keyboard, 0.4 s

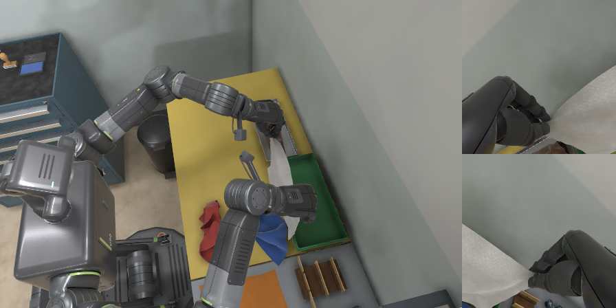R 130 727 277, 17 98 4, 96 -17 21, 0, tips 15 40 126, 21 53 126, 3 49 127, -12 47 122, -28 49 109. L 80 736 510, 17 99 3, -96 17 -21, 0, tips 15 -40 125, 22 -52 126, 4 -51 125, -12 -47 121, -27 -48 110. Base. Camera 1037, -5 86 52, 100 6 0

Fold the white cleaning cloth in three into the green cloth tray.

R> d4 f7 L> d4 f7
